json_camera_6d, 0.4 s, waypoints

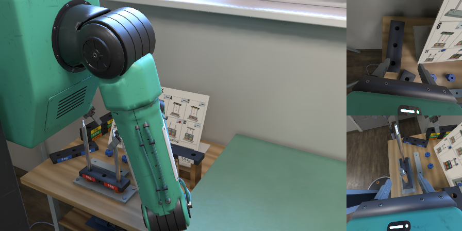R -185 86 1259, -55 52 65, 49 -43 76, 74. L -359 15 1634, 32 57 75, 77 31 -56, 80. Base. Camera 920, -1 -87 -48
{"right": {"position": [-0.185, 0.086, 1.259], "rotation": [-0.674, -0.738, 0.013, 0.490, -0.434, 0.756], "gripper": 0.074}, "left": {"position": [-0.359, 0.015, 1.634], "rotation": [0.555, -0.760, 0.339, 0.767, 0.309, -0.563], "gripper": 0.080}, "base": [0.000, 0.000, 0.000]}

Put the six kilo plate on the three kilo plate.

{"right": {"position": [-0.186, 0.085, 1.259], "rotation": [-0.674, -0.738, 0.013, 0.490, -0.434, 0.756], "gripper": 0.074}, "left": {"position": [-0.345, -0.021, 1.701], "rotation": [0.509, -0.779, 0.366, 0.805, 0.279, -0.524], "gripper": 0.080}, "base": [0.000, 0.000, 0.000]}
